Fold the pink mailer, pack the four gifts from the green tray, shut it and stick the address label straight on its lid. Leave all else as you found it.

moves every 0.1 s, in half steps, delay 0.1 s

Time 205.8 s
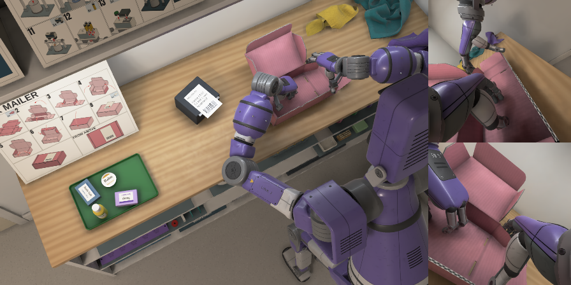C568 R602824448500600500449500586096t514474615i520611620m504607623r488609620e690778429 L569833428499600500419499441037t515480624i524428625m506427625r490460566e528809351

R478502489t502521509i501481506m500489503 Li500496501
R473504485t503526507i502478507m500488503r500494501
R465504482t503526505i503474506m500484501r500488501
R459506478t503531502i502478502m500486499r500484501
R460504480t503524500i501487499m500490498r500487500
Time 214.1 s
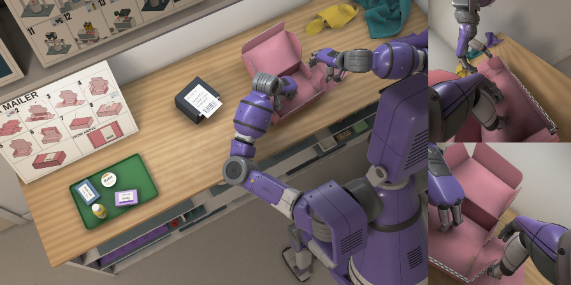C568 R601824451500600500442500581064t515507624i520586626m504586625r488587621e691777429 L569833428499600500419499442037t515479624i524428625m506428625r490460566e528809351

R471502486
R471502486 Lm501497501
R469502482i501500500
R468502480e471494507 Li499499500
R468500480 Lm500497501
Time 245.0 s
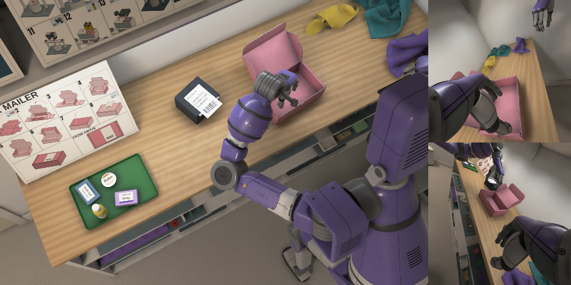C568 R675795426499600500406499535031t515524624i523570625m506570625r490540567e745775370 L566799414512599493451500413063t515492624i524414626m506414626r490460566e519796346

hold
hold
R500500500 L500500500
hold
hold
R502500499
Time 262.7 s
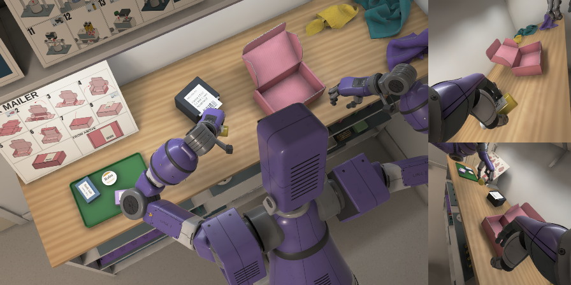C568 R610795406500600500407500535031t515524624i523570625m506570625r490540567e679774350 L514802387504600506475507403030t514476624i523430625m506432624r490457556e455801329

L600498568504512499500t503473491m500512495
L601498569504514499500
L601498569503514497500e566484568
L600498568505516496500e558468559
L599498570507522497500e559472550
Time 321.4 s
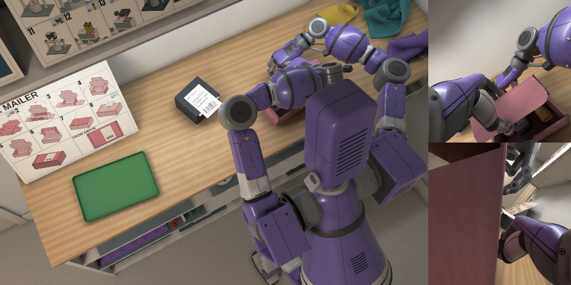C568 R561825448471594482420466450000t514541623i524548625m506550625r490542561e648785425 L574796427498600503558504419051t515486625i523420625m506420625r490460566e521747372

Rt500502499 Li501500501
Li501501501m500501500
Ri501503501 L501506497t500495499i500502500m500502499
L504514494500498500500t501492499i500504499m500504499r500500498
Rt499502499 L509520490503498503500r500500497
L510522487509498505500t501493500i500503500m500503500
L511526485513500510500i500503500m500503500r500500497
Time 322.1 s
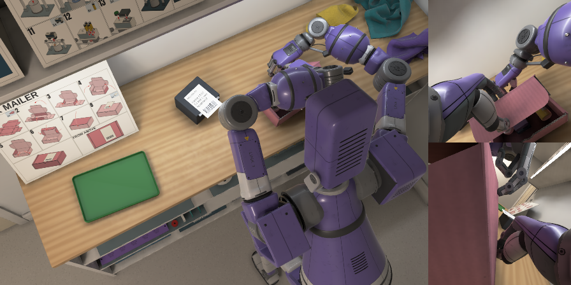C568 R561825448471594482420466450000t514541623i524548625m506550625r490542561e648785425 L575798425497600505559506419045t515483624i524423625m506423624r490460563e522748373

L509532486516500513500t500496500i500502501r500500497
L507534491516500513500t500497500i500500501m500500501e522500506
L503532497514500509500t499498500r500499499e515502505
L499528503509500507500i500499500r500499500e509512507
L496524506506500504500t500498500r500500501e501522508
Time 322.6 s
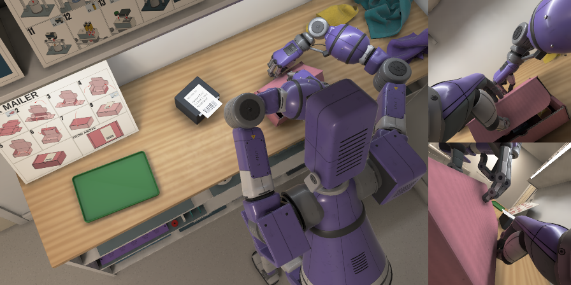C568 R561825448471594482420466450000t514541623i524548625m506550625r490542561e648785425 L577806423487598518557522421045t515484625i524424626m506424625r490459560e527749375

L495522509m500499500r500500502e497524508
R499500498 L493520509r500501502e494524507
L490516513501500502500t500497500r500500502e494526507
L490512513r500500502e491526506
L493512509500498500500e491528506
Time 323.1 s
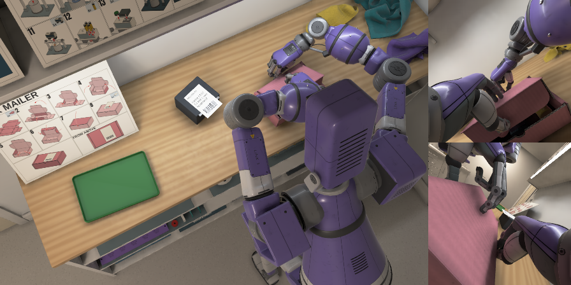C568 R561825448471594482420466450000t514541623i524548625m506550625r490542561e648785425 L576810425486597519557524421049t515487625i524423625m506423625r490459563e525756376

L495514504497498497500t501497500i500498500m500498500r500501503e489528504
Ri501502500 L496516501493500494500t501496499
L498518501490500491500
L500516500491500493500t501494499i500499500
Lt500491500
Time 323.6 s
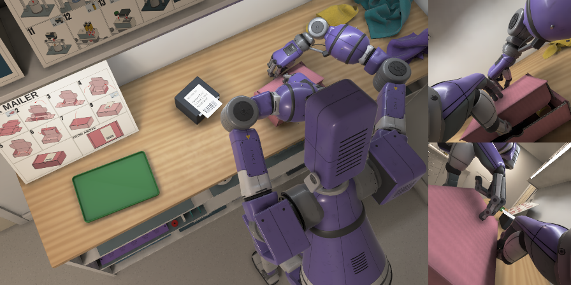C568 R561825448471594482420466450000t514541623i524547625m506550625r490542561e648785425 L576813425490598514558517421056t515491624i524421625m506420625r490460566e523760377

Lt500489500
Lt500488499m500502501
Lt500491499i500496500m500498501
L502500499491498493500i500495500
L505492496480496487500t500491500i500495500m500497502
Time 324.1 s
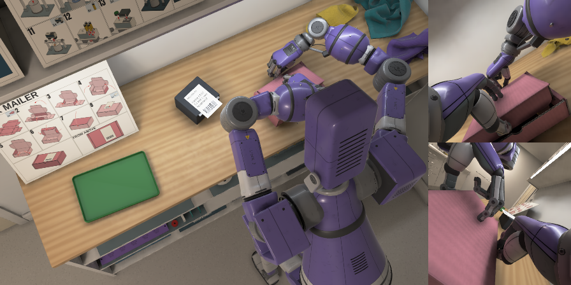C568 R561825448471594482420466450000t514541623i524547625m506550625r490542561e648785425 L576813425491599513558516420057t515491624i524419625m506419625r490460566e523761377

L509494490476496484500i500498500m500499501
L513502484478498483500i500501500e495496498
L515508479481500486500m499505500e499484496
L518512475485500489500t500499500m499507500e499492498
L518516475490500491500t500505500e501508502
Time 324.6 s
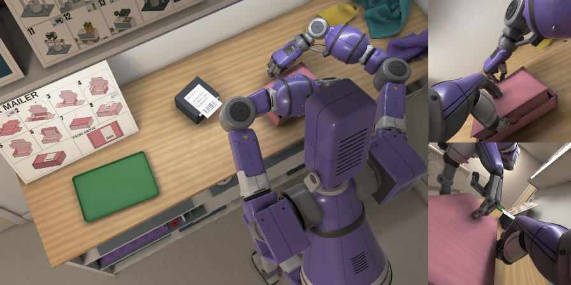C568 R561825447471594482420466450000t514541623i524547625m506550625r490542561e648784425 L579813421503600496561495421053t515483624i524417625m506413626r490460566e522759376

L519518477493500494500t500506500m500505499e503510503
L516516481m500504499
L513514484t500503500
L507512491m501500500
L503508497m501498500
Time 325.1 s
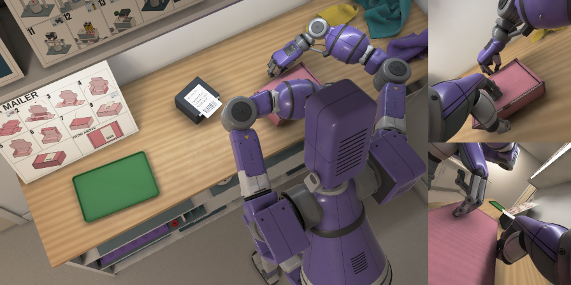C568 R561825448471594482420466450000t514541623i524547625m506550625r490542561e648785425 L583817415506600492560490421056t515489624i524416625m506420625r490460566e524761377

L500504500i500502500m500497500
hold
hold
R499496507500498500500 L500492500t500495500i500505500m500505500
R499488513500496500500 L500476500t500490500i500510500m500511500
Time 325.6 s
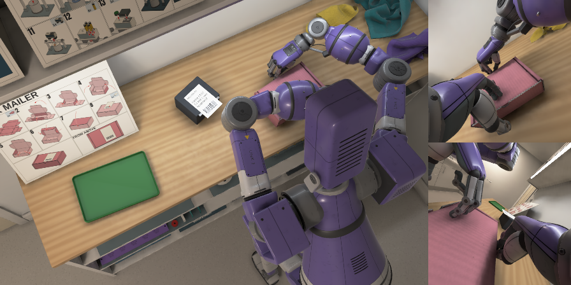C568 R561825448471594482420466450000t514541623i524547625m506550625r490542561e647785425 L583817415506600492560490421057t515489624i524416625m506417625r490460566e524761377

R505466524500496500500 L500452500t500488500i500512500m500512500e499466492
R514442529 L491436499502502499500t500495500i500503500m500501500e490452485
R538426530 L447444497513516506500t501482496i499509498m500507498r500499498e442458469
R560422526503500497500 L397460496526530511500t500499500i500503500m500502500r500499500e390472447
R575436504507504486500 L370470492534538514500t501492498i499506499m500506499r500500499e362484424
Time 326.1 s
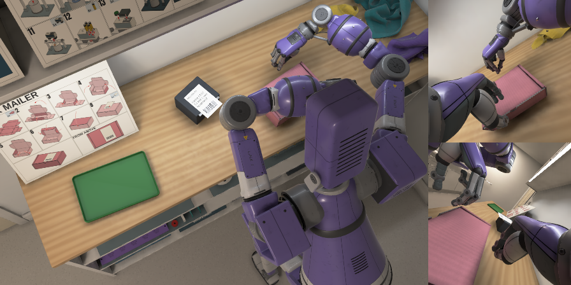C568 R567811455471594481422466448000t514541623i524547625m506550625r490542561e647778425 L576805415503600499554497416027t515471623i523430624m506429624r490460565e512752370

R582456480514508475500 L371472489534538514500t502482494i499511498m500511497r500500498e362500409
R590464471518510469500 L373470490534538514500t500504501i500499501m500499501r500500501e365512388
R590466471518510469500 L373472490534536514500e373524370
R572472475515508473500 L391478492528530510500e400528374
R552480484509506479500 L421486495520522507500
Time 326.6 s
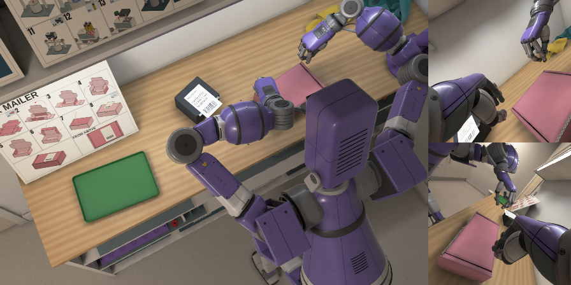C568 R590800450493600497413492452000t514541623i524547625m506550625r490542561e666769418 L542797413495595530521531407027t516473624i523432626m506431625r490460566e478756340

R529488493504504490500 L456492498510512504500
hold
R503500501499500498500 L498500501500500500500
Ri500502500
hold
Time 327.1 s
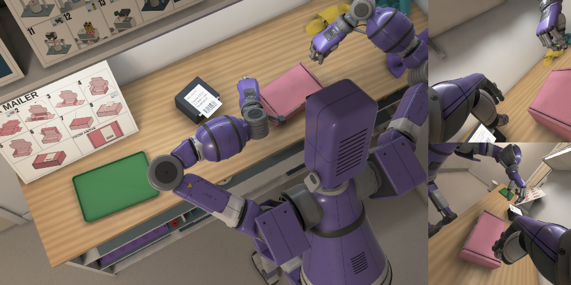C568 R596798449500600500411500454000t514541623i524548625m506550625r490542561e668768416 L534795413495593537512538408031t515476624i523431626m506430625r490459566e474758332

hold
hold
L501500502
L501502502
hold
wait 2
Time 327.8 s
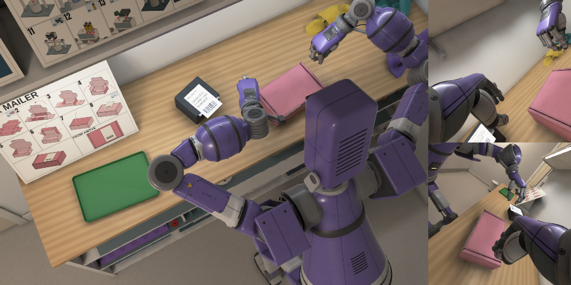C568 R596798449500600500411500454000t514541623i524548625m506550625r490542561e668768416 L534795413495593537512538408031t515476624i523431626m506430625r490459566e474758333

Ri501503500 B498498501
B492493503
B483485506
B474477509
B468471511
B465468512
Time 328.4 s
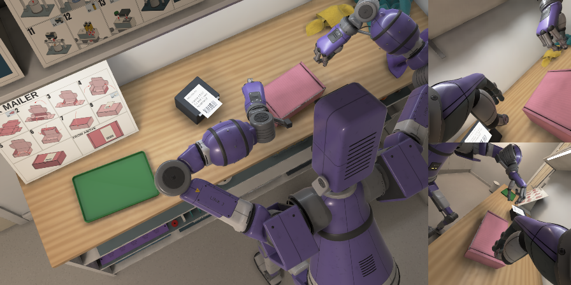C568 R603798445500600500412500452000t514541623i524548625m506550625r490542561e678768414 L541796408495593537514537408031t515476624i523431626m506430625r490459566e486758325

R502500499 B467469512
B470472511
B475477509
B483484506
B492493503
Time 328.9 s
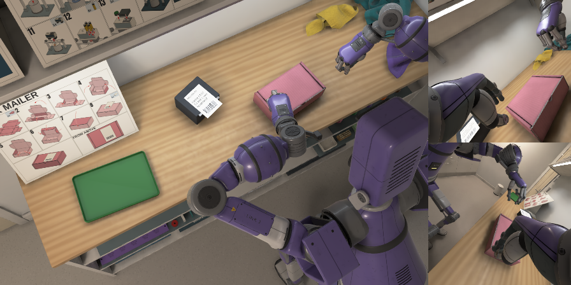C568 R619798438500600500414500449000t514541623i524548625m506550625r490542561e694768410 L559795399493593537518538409031t515476624i523431626m506430625r490459566e505758315

hold
L494502502
hold
hold
hold
